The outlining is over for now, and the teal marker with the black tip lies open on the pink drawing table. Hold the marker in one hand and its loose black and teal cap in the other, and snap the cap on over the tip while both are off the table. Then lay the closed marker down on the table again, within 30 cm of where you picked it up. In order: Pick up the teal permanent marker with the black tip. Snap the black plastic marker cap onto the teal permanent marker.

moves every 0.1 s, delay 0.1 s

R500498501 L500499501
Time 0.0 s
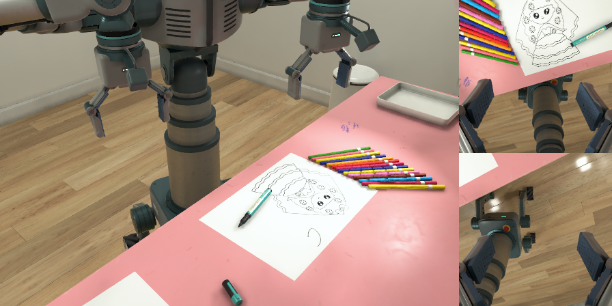C533 R460583401499600500411499454096e382540402 L540577424500600500411500455096e599534479

B499495500
B497483500
R499499501 B494467500
B492455501
B491448501
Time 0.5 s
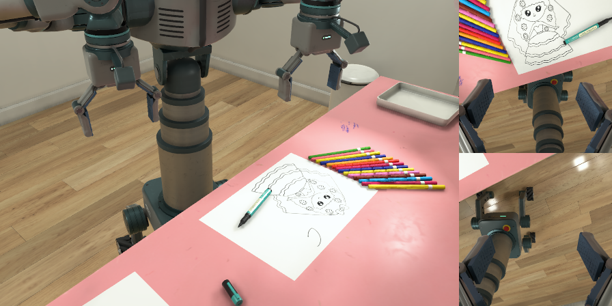C533 R454582399498600500411498454096e375540400 L533577422499600500411499455096e592534476

L493497498 B491448500
B492455500
B494468500
B497485500
hold
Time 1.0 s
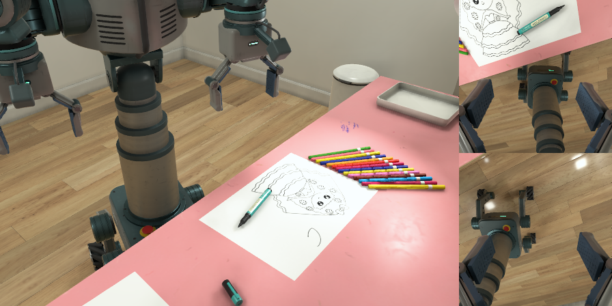C533 R426583389500600501411501454096e351539391 L506577413501600501411501455096e567534469

hold
hold
hold
hold
hold
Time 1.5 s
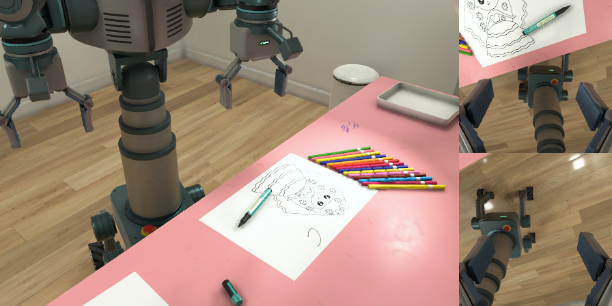C533 R430582391499600500411499454096e351539392 L510577415499600500411499455096e567534469

hold
hold
hold
R503498501 L502500502500501500500 B500500500
R511500496 L505507499500506500500
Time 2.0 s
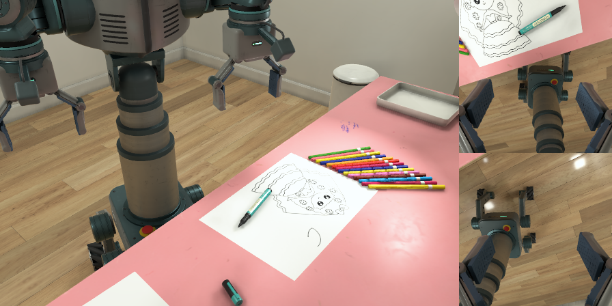C533 R429582391499600500411500454096e351540392 L508577414500600500411500455096e566534469

R521503490499500500495 L507516495500513500480
R535505483 L510524493500521500500
R545507478500499500482 L512527493499528500462
R549508477 L511528494499531500500
R549509477499499499480e547502485 L508527495500532500471
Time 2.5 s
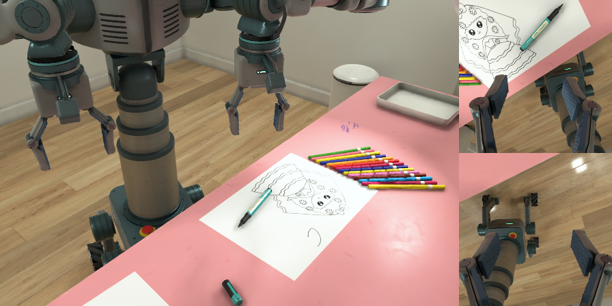C533 R448586381498600501411499453077e370540383 L513590410500600500400500496057e568543469

R548510476e545500489 L506527496500532500500
R547510476499499499480 L506528496499531500480
R548511477 L505527497499527500500
R548513477499499499480 L504527499500521500500
R547514476499498499500 L502522500500513500500
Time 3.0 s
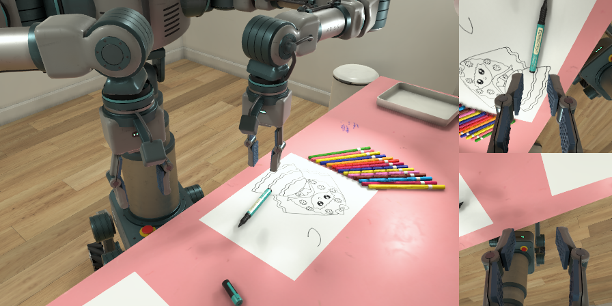C533 R474593367499600501412499452042e396542379 L516606408500600500412500547030e568551469

R546515476499499499488 L501516500499506500500
R545517477498499499500 L500508501
R544520478
R536522482
R527522486
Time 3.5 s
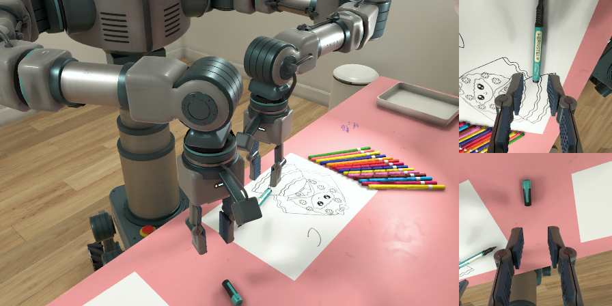C533 R498604355499600501413499450030e424548384 L517611407500600500414500552030e568554469

R516519492
R507514496
R501507499499500499500
R499501500
hold
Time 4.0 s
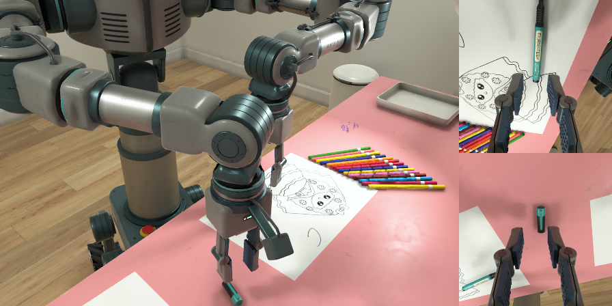C533 R503611352499600500413499450030e431552387 L517611408500600500414500552030e568554469

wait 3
R498498501 L498498501
R497497502 L498497501
hold
hold
R499498501
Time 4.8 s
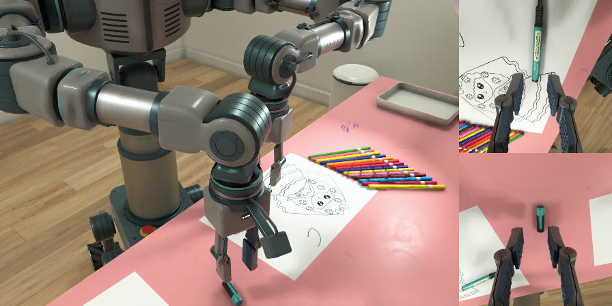C533 R503611353499600500413499450030e430552387 L516610408500600500414500552030e568554469

hold
R498501500 L498501500
R496509498 L496508496e495502493
R495517497 L494516493501501500500
R496521497 L494519493
R497519498500500499500 L495518495
R498513500 L497513498
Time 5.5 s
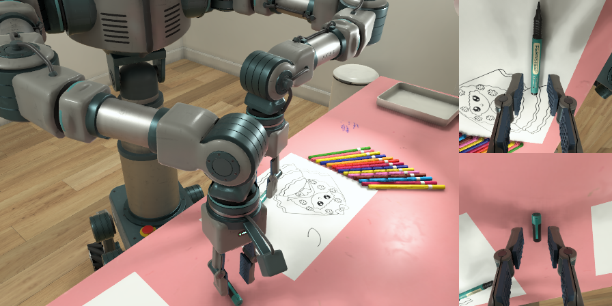C533 R502619351500600500413500450030e430556387 L514618405500600501415499552030e566557466

R498508501 L498508500
R499504501 L499504500
R499501501 L499502500
L499500501
hold
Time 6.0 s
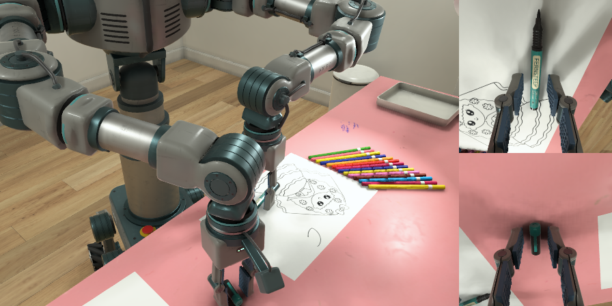C533 R502623351500600500413500450030e430558387 L514622404500600501415499552030e565559465

hold
R498499501500500500470 L500498501500500499470
hold
hold
hold
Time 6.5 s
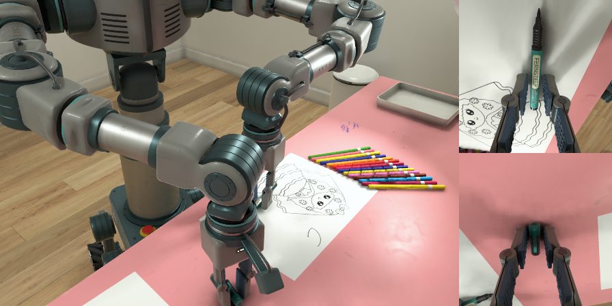C533 R501623351500600500413500450012e430558387 L514622404500600501415500552011e565559465

hold
hold
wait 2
R499487502500501499500 L498487500500498502500
R499475504502502497500 L498476500501496505500
R500467507506506489500 L497472501505489512500
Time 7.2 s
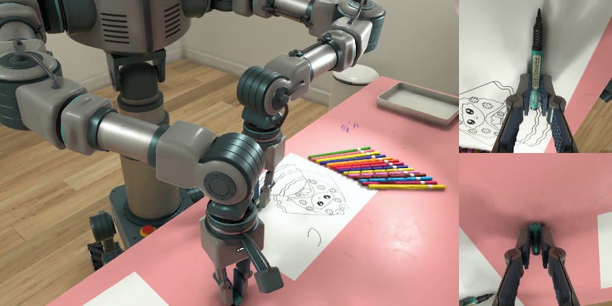C533 R501620351501600500413501451012e428556386 L514619404498600501414498551011e566557466

R501467510510510480500 L496475501509482519500
R501470512511513476500 L495478500510479524500
R501474514510514474500 L495479499508478525500e510509515
R502477517509514473500 L494479499505478526500
R503479520508513474500e455516498 L492479497503478526500
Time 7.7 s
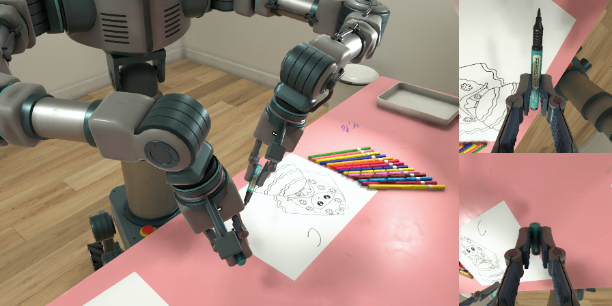C533 R503605357540591511413541473012e403559380 L512606404459591507411458516011e571561474

R504482522506511476500 L491481495502480523500
R505486523504509480500 L490484494500484519500
R505492521503506487500 L489489493499490513500
R505495516 L489494493499495507500
R503498509501500498500 L492497496
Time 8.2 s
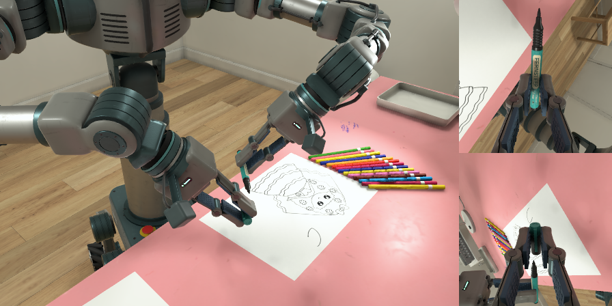C533 R505598367569572509429570491012e390564380 L508598401431572492428431492011e573566480

L497498499
hold
R499498501 L500499501500499500500
hold
hold
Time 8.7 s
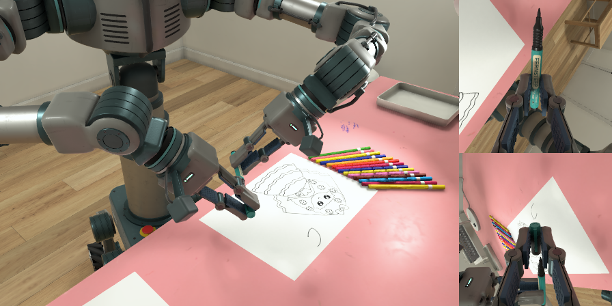C533 R506598369570571509430571491012e389564380 L506598399429570491430429491011e573567480

L499498501
hold
R500499501
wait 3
R499501504
R498504506
R497503508
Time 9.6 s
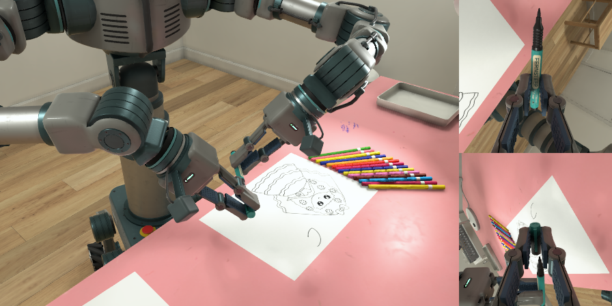C533 R506599370570571509430571491012e389565380 L506598399430570491430429491011e573567480

R498500510
R498498513
R498498515
R498498515
R498498515
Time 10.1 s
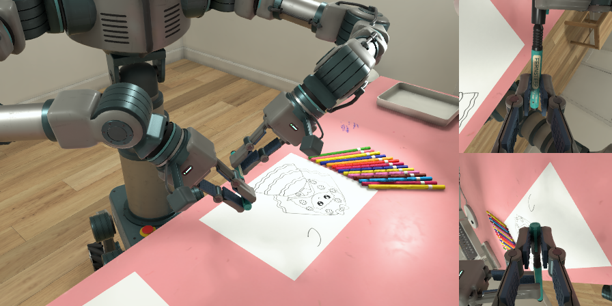C533 R505600377570571509430571491012e387565381 L506598399430570491430429491011e573567480

R498498513
R498499511
R499499510
R499499509
R499498511
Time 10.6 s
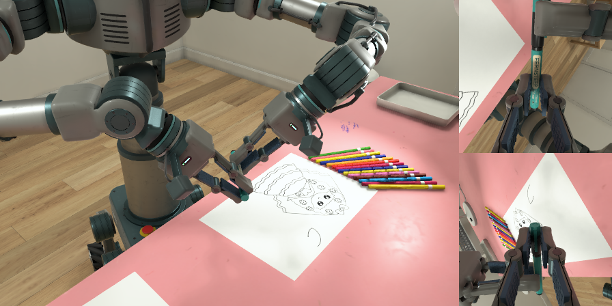C533 R504600381570571508430571491012e386565381 L506598400429570491430429491011e573567480

R500498511
R500498510
hold
R501498504
R502498500
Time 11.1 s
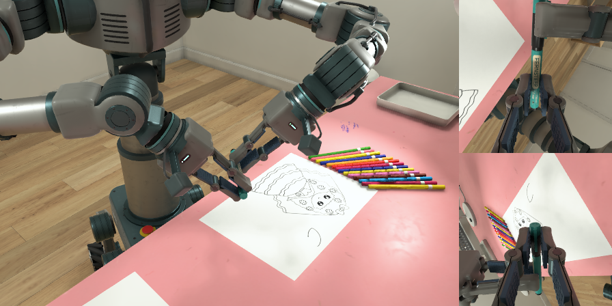C533 R504600382570571508430571491012e386565381 L506598400429570492430429491011e573567480

R502498497
R501498496
hold
hold
hold
R500498499500501500527
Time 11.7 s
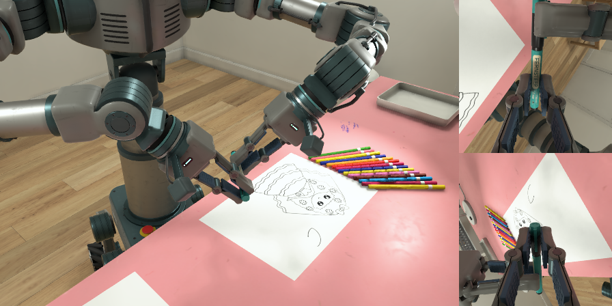C533 R504600380570571510430571491012e387565381 L506598399430570491430429491011e573566480

hold
hold
hold
R499499501
hold
R494495501
